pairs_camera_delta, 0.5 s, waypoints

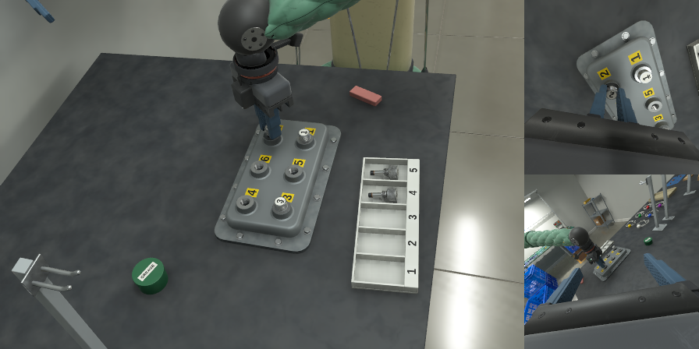R -314 -307 926, 65 67 -37, -74 67 -8, 110. L 14 -82 957, 16 65 74, 53 57 -62, 19. Camera 718, -15 -66 -74

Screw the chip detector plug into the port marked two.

R: position x=+0 y=+0 z=+0 rotation rx=-0.1 ry=-0.1 rz=+0.1 | L: position x=+0 y=+1 z=-2 rotation rx=-0.1 ry=+0.1 rz=+0.1 grip=+15
